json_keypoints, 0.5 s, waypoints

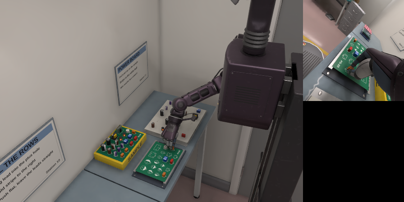R 317 -134 838, -1 2 -100, 18 98 1, 0, tips 14 30 104, 14 46 105, 6 38 53, -9 36 47, -18 35 42. Base. Camera 63 790 1792, 28 -76 -59, -94 -33 -3
{"arm": {"points": [317.7, -136.0, 958.0, 315.1, -143.9, 837.9, 318.8, -124.3, 838.2], "thumb": [13.9, 30.3, 104.0], "index": [13.6, 46.2, 105.2], "middle": [5.7, 37.7, 52.9], "ring": [-8.8, 35.7, 47.2], "little": [-18.3, 34.9, 42.4]}, "base": [0.0, 0.0, 0.000]}

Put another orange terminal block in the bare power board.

{"arm": {"points": [316.6, -136.9, 960.9, 316.0, -144.4, 840.7, 317.4, -124.3, 841.1], "thumb": [15.3, 51.1, 95.1], "index": [18.5, 24.1, 93.2], "middle": [5.6, 37.1, 53.6], "ring": [-9.0, 35.9, 47.1], "little": [-18.0, 34.9, 42.4]}}
